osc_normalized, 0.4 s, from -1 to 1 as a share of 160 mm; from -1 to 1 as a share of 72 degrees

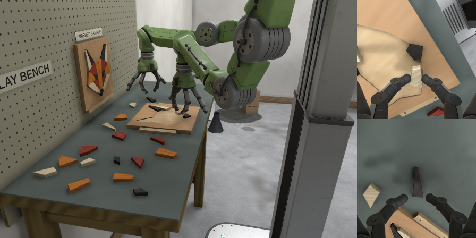R 564 -324 56, 0 0 -100, -68 -73 0, 126, tips 18 -99 131, 18 104 128, -18 23 146, -18 -23 147. L 343 -97 59, 0 0 -100, -81 59 0, 126, tips 18 104 128, 18 -103 129, -18 -16 148, -18 16 148. Base. Camera 142 895 449, 20 -90 -39, -98 -22 0

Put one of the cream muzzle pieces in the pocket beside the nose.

[0.001, -0.001, -0.029, 0.000, 0.000, 0.003, -1.00, 0.000, 0.010, 0.010, 0.000, 0.012, -0.012, 0.000, 0.000, 0.000, 0.000, 0.000, 0.000, 0.000, 0.003, -0.109, 0.000, 0.000, 0.004, -1.00, 0.000, 0.000, 0.000, 0.000, 0.000, 0.000, 0.000, 0.000, 0.000, 0.000, 0.000, 0.000, 0.000, 0.000, 0.000]
